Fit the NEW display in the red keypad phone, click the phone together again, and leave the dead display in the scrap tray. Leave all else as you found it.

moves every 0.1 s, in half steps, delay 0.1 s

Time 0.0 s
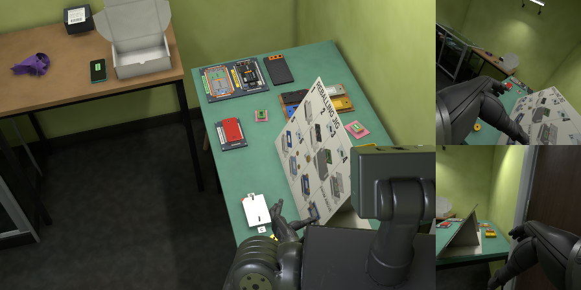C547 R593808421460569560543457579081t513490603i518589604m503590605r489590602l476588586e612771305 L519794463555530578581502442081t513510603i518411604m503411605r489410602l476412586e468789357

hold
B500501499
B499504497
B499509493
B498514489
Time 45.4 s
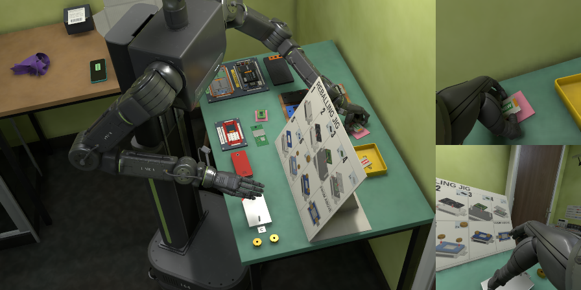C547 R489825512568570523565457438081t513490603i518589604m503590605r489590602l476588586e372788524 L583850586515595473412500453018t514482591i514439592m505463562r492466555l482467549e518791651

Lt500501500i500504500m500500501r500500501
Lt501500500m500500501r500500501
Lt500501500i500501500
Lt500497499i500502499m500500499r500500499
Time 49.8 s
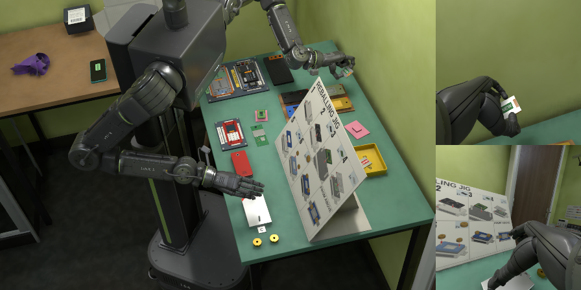C547 R489825512568570523566457438081t513490603i518589604m503590605r489590602l476588586e371788523 L580823630558581490422551464018t514482591i514441592m505462552r492465547l482465543e508760683

B482474510
B477467513
B474461516
B471456518
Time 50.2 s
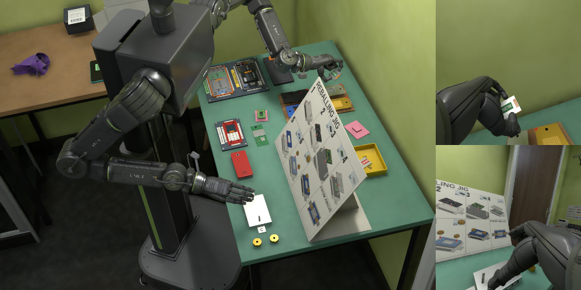C547 R479825507567570526567457440081t513490603i518589604m503590605r489590602l476588586e361788514 L567823627558581492423551462018t514482591i514441592m505462552r492465547l482465543e493760678

B468452520
B466448522
B464445523
B463444524
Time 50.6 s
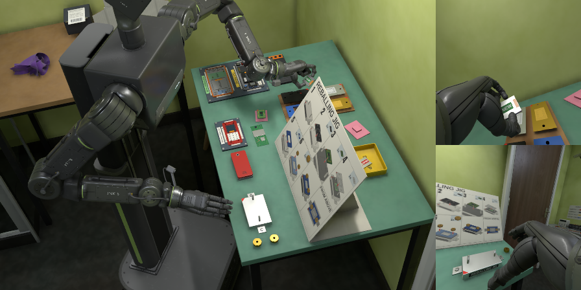C547 R460825495565570530571457445081t513490603i518589604m503590605r489590602l476588586e340788491 L539823621558581496426551457018t514482591i514441592m505462552r492465547l482465543e458760665

B463443524
B463443523
B464445523
B465448522
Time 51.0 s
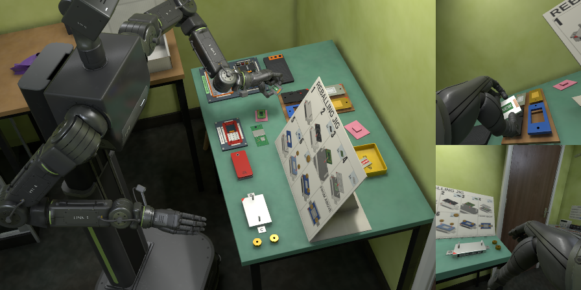C547 R440825480563570535575457450081t513490603i518589604m503590605r489590602l476588586e321788468 L510823612559581500429551451018t514482591i514441592m505462552r492465547l482465543e426760650

B468452520
B471456518
B474461516
B478467514
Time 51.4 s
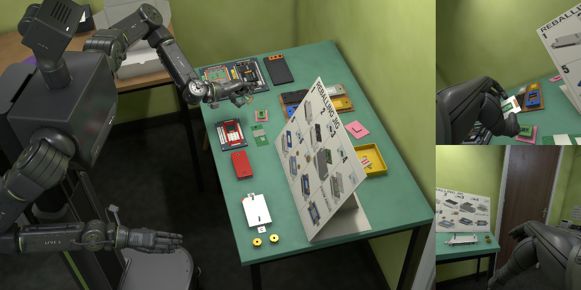C547 R425825467561569539578457455081t513490603i518589604m503590605r489590602l476588586e307788449 L486823603559581504432551447018t514482591i514441592m505462552r492465547l482465543e402760636

B483474511
B487482508
B492489505
hold
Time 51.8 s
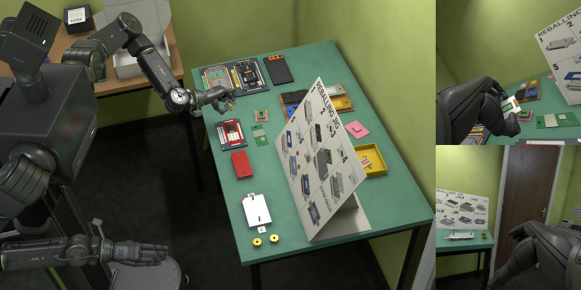C547 R418825460560569541579457457081t513490603i518589604m503590605r489590602l476588586e302788441 L475823597559581505434552445018t514482591i514441592m505462552r492465547l482465543e393760631

hold
L504504502
L510506503499504506500
L514510502497508512500
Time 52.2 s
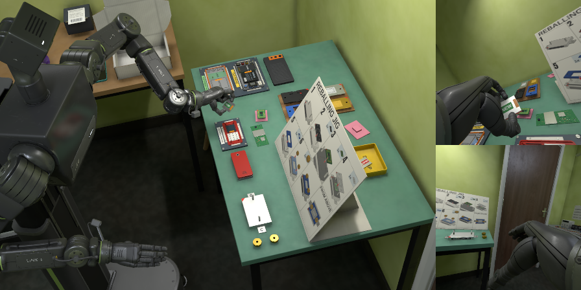C547 R418825460559570541580457457081t513490603i518589604m503590605r489590602l476588586e302788440 L475823598558581505434551445018t514482591i514441592m505462552r492465547l482465543e391760630

L524516505493516520500
L530522507491522527500
L533528510488526534500
L533532510487526535500
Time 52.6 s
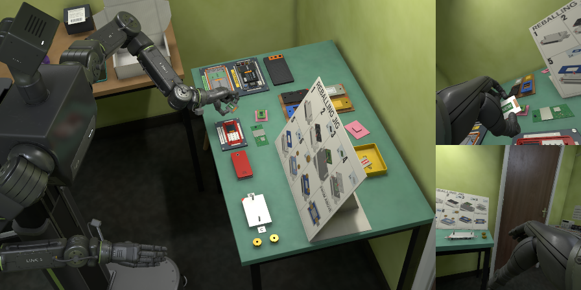C547 R418825460559569541580457457081t513490603i518589604m503590605r489590602l476588586e302788440 L478826598550587499425543449018t514482591i514441592m505462552r492465547l482465543e392758630

L525536506487526535500
L514538502487526533500
L498534497486526528500
L482530496485524524500
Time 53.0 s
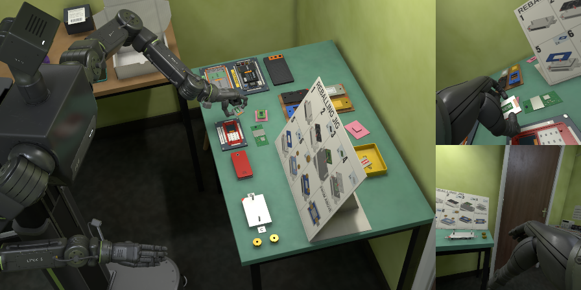C547 R418825460559570541580457457081t513490603i518589604m503590605r489590602l476588586e302788440 L482834599528595485410520460018t514482591i514441592m505462552r492465547l482465543e395757630

L470526493486522518500
L462524494487520515500
L463524491487520515500
L467526493487518515500
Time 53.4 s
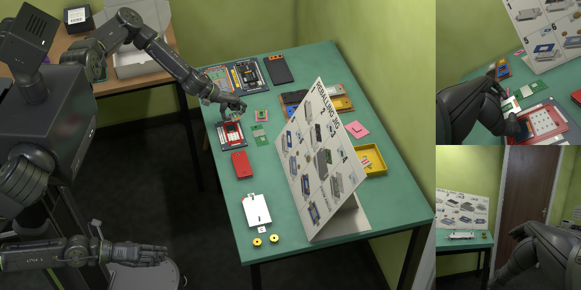C547 R418825460559570541580457457081t513490603i518589604m503590605r489590602l476588586e302788440 L478838598516596476405509470018t514482591i514441592m505462552r492465547l482465543e394755631

L475528494490516513500
L484526495492512509500
L492526496
L496524498
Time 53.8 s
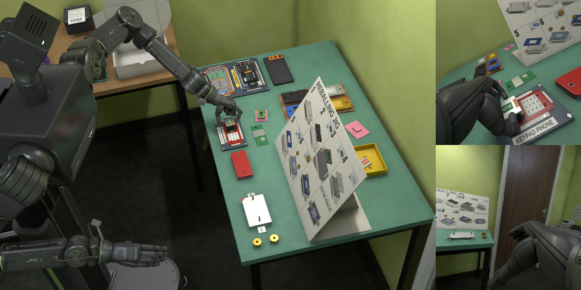C547 R418825460559570541580457457081t513490603i518589604m503590605r489590602l476588586e302788440 L473843597507595469402500479018t514482591i514441592m505462552r492465547l482465543e395754631

L497520500
L499516498
L499510498
hold
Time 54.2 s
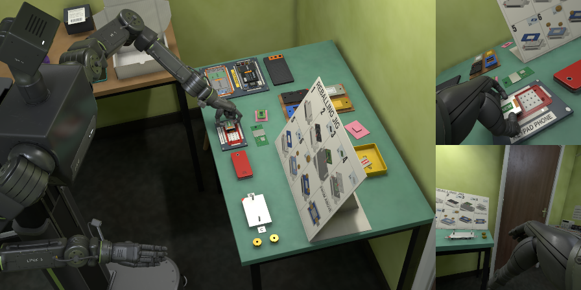C547 R418825460559570541580457457081t513490603i518589604m503590605r489590602l476588586e302788440 L472847597505594468402499480018t514482591i514441592m505462552r492465547l482465543e395757630

L499502498
hold
hold
L499498498
